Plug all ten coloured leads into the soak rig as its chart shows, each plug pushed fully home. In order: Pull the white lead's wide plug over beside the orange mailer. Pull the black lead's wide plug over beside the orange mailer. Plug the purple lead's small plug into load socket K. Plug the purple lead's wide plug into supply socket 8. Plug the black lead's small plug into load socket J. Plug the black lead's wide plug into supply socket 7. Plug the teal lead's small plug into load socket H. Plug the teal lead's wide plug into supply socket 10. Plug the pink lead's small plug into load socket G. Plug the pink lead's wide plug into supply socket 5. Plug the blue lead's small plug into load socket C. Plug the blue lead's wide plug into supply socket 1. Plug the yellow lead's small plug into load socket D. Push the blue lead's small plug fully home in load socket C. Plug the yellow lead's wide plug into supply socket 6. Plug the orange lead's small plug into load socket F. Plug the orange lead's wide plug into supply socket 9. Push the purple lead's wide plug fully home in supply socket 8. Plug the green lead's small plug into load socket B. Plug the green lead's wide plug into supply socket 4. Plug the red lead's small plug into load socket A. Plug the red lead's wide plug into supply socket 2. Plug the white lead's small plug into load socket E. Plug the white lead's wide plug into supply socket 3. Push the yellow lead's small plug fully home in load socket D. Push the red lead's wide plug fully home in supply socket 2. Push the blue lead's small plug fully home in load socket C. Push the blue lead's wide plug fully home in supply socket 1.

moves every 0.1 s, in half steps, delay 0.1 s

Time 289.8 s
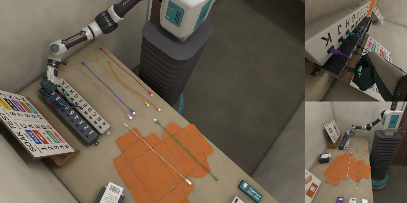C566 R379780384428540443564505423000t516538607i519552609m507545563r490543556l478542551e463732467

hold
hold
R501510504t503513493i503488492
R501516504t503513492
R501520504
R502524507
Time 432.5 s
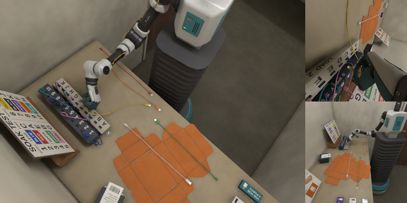C566 R438782360437556445575522437000t518539607i519553608m507545563r490543556l478541551e503750458

R488540482t501506497
R496526494500500500500t501507496i502493496
Rt500505498i501495497
R504498502t500503498i500496497m500500501r500500501l501500501
Ri499496498m500499502r500499502
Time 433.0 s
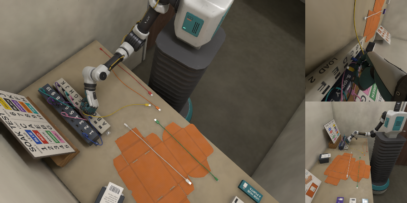C566 R435789356437555445574521436000t517539607i520552609m507545563r490543556l478541551e502749453

Rm500499503l501499502
Rr500499502
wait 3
R502496501
hold
hold
R502496501502510505500
R503496499507520509500
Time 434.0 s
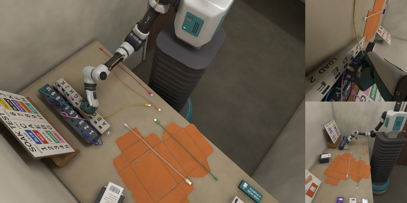C566 R435788357437555445574521436000t517538607i519552609m507544566r490542559l479540553e502749453

R504498495508526512500
R504498495507528514500t501505498i501496497
R503498497507528514500t501504498
R503498497508526512500
R503498497507518509500t501505497
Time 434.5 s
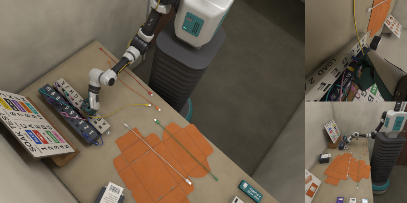C566 R435788357424551461559530425000t517538607i519552608m507544566r490542559l479540553e511751449

Rt501506497i501495497m500500499r500501499
Rm500501498r500501498l500501499
R500498500t501507496i501494496
Rt501508496i501493496m500501498r500501498l500501498
hold
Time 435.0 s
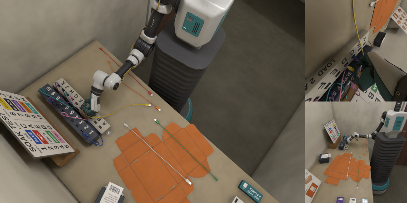C566 R435788357419549468552534422000t517538607i519552608m507545564r490543557l478541552e515752446

hold
R501500498501514507500
R502504496505528513500
R505506493508538517500
R506506492509538519500
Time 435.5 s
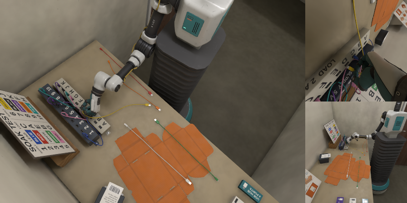C566 R434788357415547475545537418000t517538607i519552608m507545563r490543556l478542551e518752444

R503510493509538519500
R503512493507536518500
R502512494505526513500
R502512496
hold
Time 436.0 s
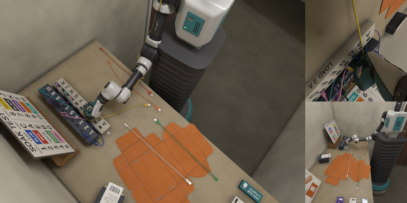C566 R435788356407536502515544412000t517537608i519551608m507545563r490543556l478542551e524750435

hold
hold
hold
R502502501502500501500
R502494501500500500500
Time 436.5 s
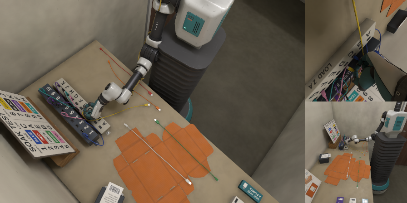C566 R434788356406535503514544411000t517537608i519551608m507545563r490543556l478542551e524750435

R500488500
R497486501498500499500
R497486503492496494500
R497490503482490486500
R496492505477486482500
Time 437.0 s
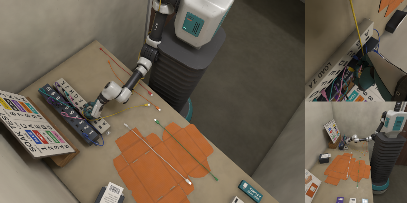C566 R435787356407537501516542411000t517537608i519551608m507545563r490543556l478542551e525751436

R497496503475486478500
R497494503475486478500
R499496502475486476500
R498498504475484476500
R498498504475484476500
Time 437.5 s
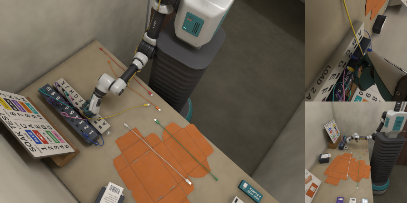C566 R434787357415550483531521407000t517537608i519551608m507545563r490543556l478542551e520752444

R500498504475486478500
R500498504476486479500
R501498503483490484500t501508496
Ri501495496
Rt501507497i501496497
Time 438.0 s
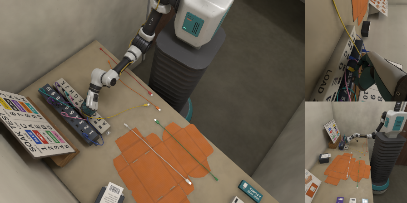C566 R434788357428559464543498410000t517537607i519551608m507545563r490543556l478542551e512752452

Rt501505497i501497498m500499501r500499501l500500501
Rm500499502r500499502
R502496501m500499503l501499502
Rr500499502
R499500502497494497500
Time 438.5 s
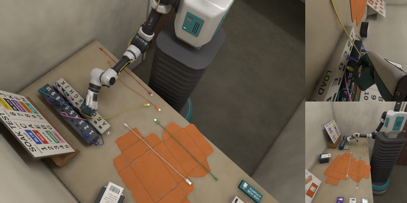C566 R434788357429559463544496410000t517538607i520552608m507544565r490542558l478541552e511752453

R498506506493484491500
R493508506492480488500
R494504504
R494502498
R499502497500498500500l500500501
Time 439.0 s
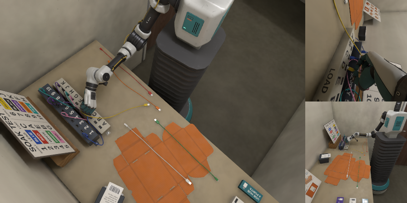C566 R433790357436562454552490415000t517538607i520552608m507544566r490541559l479541553e505750456

R498502499m500500501
R497500501503500503500
R497500501
hold
hold
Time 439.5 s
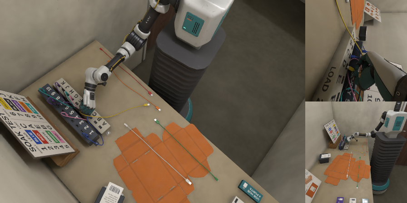C566 R432791357436561454552492415000t517538607i520552609m507544567r490541559l478541554e504750455

hold
R505498504492502508500
R508496508485504515500
R509496510484506517500
R509496508489506515500t500505497i500495497
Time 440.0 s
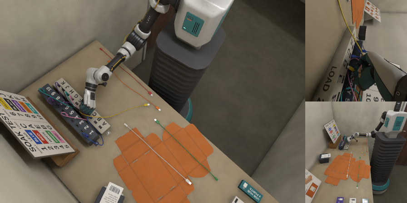C566 R432790357433557453551490415000t518538607i519552609m507544567r490541559l478541554e505751457

R510500502499508513500t501506497m500500499r499501499l500500499
R510502498507512514500i501494496m500500498r499501498l500501498
R511502496513510516500t501506497
R514502497514506519500m500501498
R519506497512506527500t501507497i501493496m500501498r500501499l500500499
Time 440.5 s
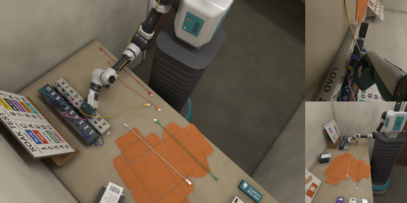C566 R433790358423548457546496412000t517538607i519552609m507544565r490542558l478541552e512753456

R520508498508508532500t501508496r500501499
R518506499504508526500i502492495
Rm500500499r500500499
R504502500
hold
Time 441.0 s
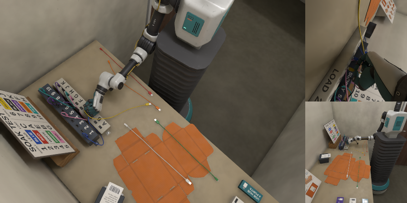C566 R436790358414535463542508410000t517539607i521553609m507545563r490543556l478541551e520754453

R501506503
hold
hold
R501504503498500495500
R498504504495500491500
R498504506490500489500
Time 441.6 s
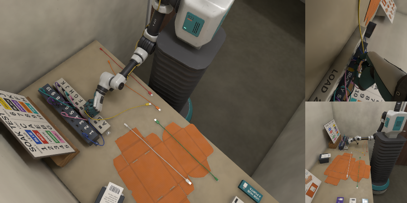C566 R436790357414535464541508409000t517538607i523552608m507545563r490543556l478541551e521755453

R497504507489500491500
R499504506492500494500
hold
hold
hold
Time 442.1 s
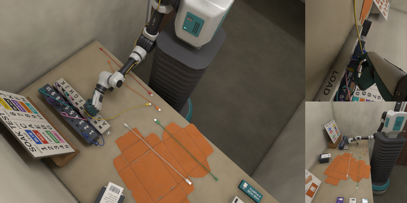C566 R436790358416537461541498409000t517538607i523552608m507545563r490543556l478541551e519755455

R501510503t501511493i498491494
R502518505t502513492i499489493
R501522507
R503526508t503514492i500488493
R502526505
R499512502
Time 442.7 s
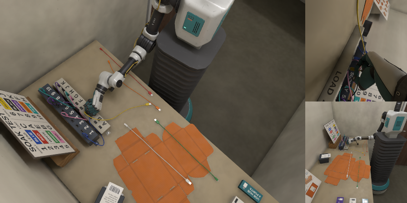C566 R436793359416538461541499409000t517541606i519550607m507545563r490543556l478541551e519755456

R502508501
R503506503
R504502502
hold
hold
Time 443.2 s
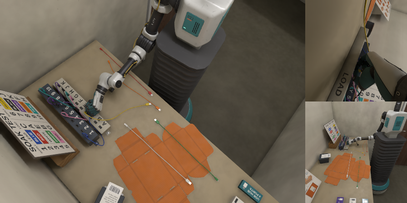C566 R436796360416538461542499409000t517541606i520550607m507545563r490543556l478541551e518755456

R506494501t502508496i501494496m500501498r500501498l500501498
R507490503500498500500t501502499i500499499
R509486504501488498500t501501499i500500499m500500501r500500501l501500500
R507482505503478497500m500499503l501499501
R505478504503472497500t501499499i500502500m500499505r500498504l501498502
R505478504503470497500t500494500i499507501m500499506r500499503l501499504
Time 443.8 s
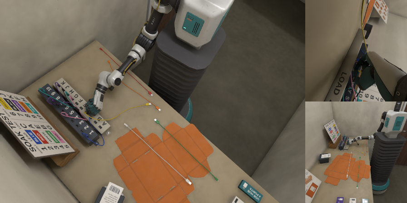C566 R437794360419539456547499412000t517540606i520551607m507545563r490543556l478542551e517754459

R503478503504470495500t500492500i499511501m500498508r500499505l501498506
R503478503504470495500m499499508r500499504l501499507
R503478503504470495500i499505500l500499505
R505480504503472497500i499501500r500500502l500500503
R504484502502480496500m500500501r500500502
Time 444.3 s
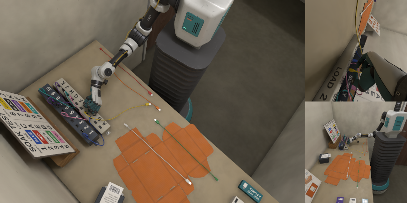C566 R438790361432543440566500425006t517532606i519562608m506543573r490541562l479539558e506751465

Rr500500502
Rr500500502
Rt500501500
Rr500499501
Rr500499501
hold
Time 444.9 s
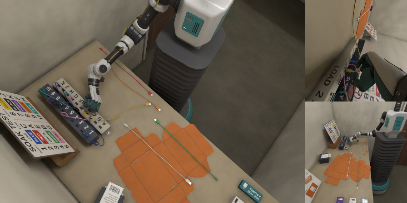C566 R439789361439544435573499431005t517533606i518562608m506543574r490540566l479539559e502750466

hold
R496500489501502503500i500499499
R490504478t501503498i501497498m500500498r500500499l500500499
R487506475t501500500i500499500m500501500r500500501l501500500
R489506480t500502499i500498499m500500499r500500499l500500499
R490504487t500504499i500496499m500500497r500500497l500500497
R493502491t500505498i501495498r500500497l501500497
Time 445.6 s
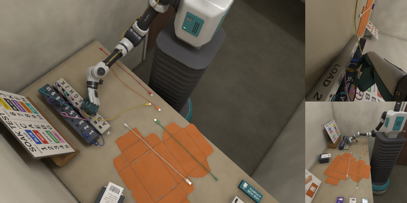C566 R436790357438544435572500431004t518534606i518561607m506544573r490540566l479539559e501749461

Rt500499501i500502501m500500502r500500501l500500501
Rt500499501i500501501m500500503
Rt500497502i499502502m500500502l500500502
Rt500503501i500497501m500500501l500500501
Rt500504501i500496501r500500501
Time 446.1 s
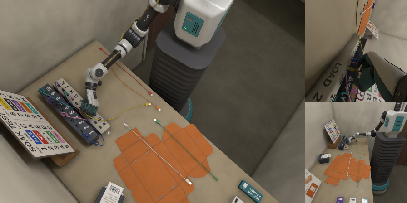C566 R435791356438544435572500431001t518535606i518560608m506543573r490540565l479539559e500749459

Ri501495500
Ri501495500
Rt500503500i501495499
Rt500500499i500498499
Rt500503497i500495497m500500499r500500498l501500499
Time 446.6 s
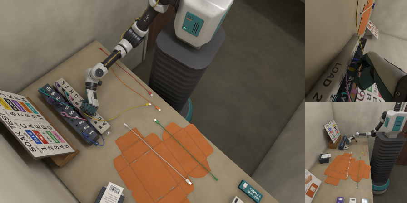C566 R435791356438544435572500431000t518539607i519554609m506543574r490540566l478539559e500749459

Rt501506496i501493496m500500497r500500497l501500497
Rt501507496
Rm500500497r500500497
Rm500500497r500500497l501500498
Rm500500497l501500498
Rm500500497r500500497l500500498
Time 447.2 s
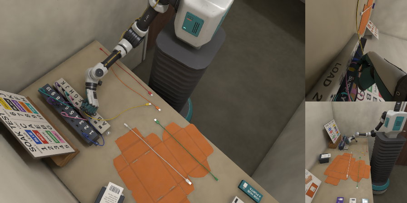C566 R435791356438544435572500431000t518539606i519553608m506543570r490540562l479539556e500749459

Rm500500497r500500497l500500498
hold
Rt501508496i501493496m500500497r500501498l500501498
R503498503t501509495i502492495
R502500505m500501498r500501498
R503500508r499501499l500501499
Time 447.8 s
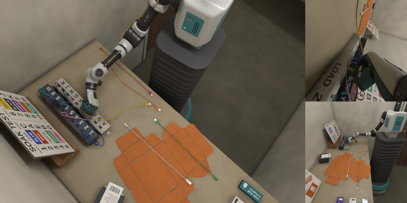C566 R435791356438544435572500431000t518539606i519553608m506543565r490540558l479540552e500749459

R503504512m500501499r499501499
R503506514m500501499l500501499
R500508515r500501499l500501499
hold
hold
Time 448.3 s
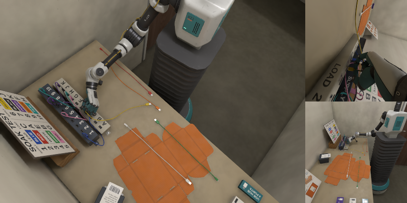C566 R436790357438543435572500431000t518540606i523554608m506545563r490541557l478541551e500749460

Rr500502499
hold
hold
R501508509497500497500
R501506509491500490500
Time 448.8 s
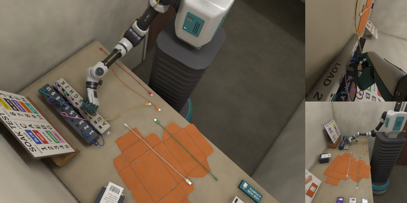C566 R435790357438543435572499431000t518540606i524554608m506545563r490543555l478542551e500749461

R499506508487500486500
R497506507487498484500
hold
R499506506498498495500
hold
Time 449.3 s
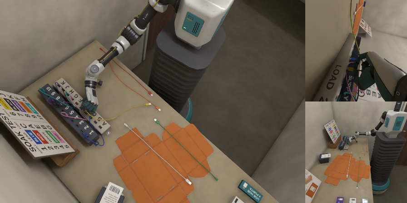C566 R435790357442543431572486432000t518540606i524554608m506545563r490543555l478542551e497747462

hold
hold
R502510505
R502514505
R501518507
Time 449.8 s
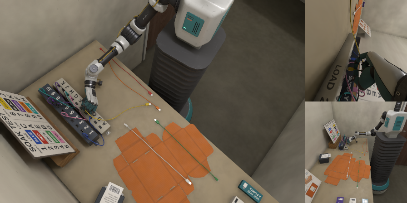C566 R435790357443543430572485432000t518540606i524554608m506545563r490543555l478542551e496747462

R501522507
R501524509
R502526510
R502526512
R502522510
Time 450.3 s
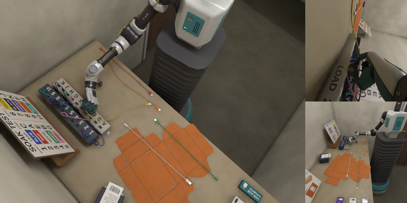C566 R435791357442542430572485432000t518540606i524554608m506545563r490543555l478542551e496747461

hold
hold
hold
R501516507
R502510505
R502506505
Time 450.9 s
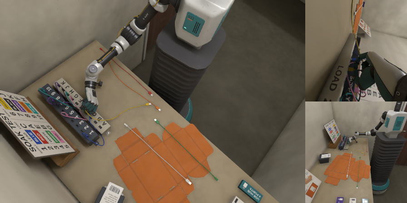C566 R435791357443542430572485432000t518540606i523554608m506545563r490543555l478542551e496747461

R503500503
Rt501505497i497494496m500499502r500499502l500499501
R504500502t500499499i496500498m500500506r500498506l501498505
Rt500495500i496504499m500499510r500499506l501497506
Rt501495501i498505500m500499509r500498508l501498507
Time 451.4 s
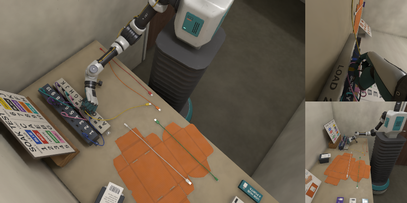C566 R435792358443543431572485432000t517540605i521554608m506544565r490542558l478541552e496747462

Rt501495501i499505500m500500505
Rt500498501i499502501m500500502
R505492504l500500501
R509490508r500500501
R513488516
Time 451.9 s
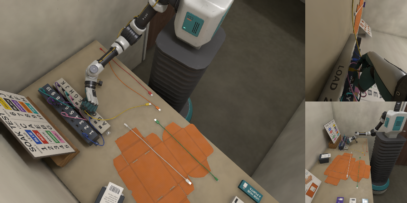C566 R435792358443543430572486432002t518534606i518560608m506544574r490540565l479539559e497747462

R516486518
R513490514
hold
hold
hold
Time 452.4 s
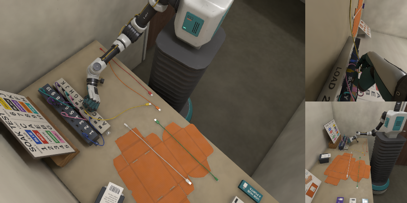C566 R438790361443543431572486432002t518534607i518559608m506544574r490540566l479539559e498748467

hold
hold
R513496490506502507500
R520496483510504513500
R530496476514504519500
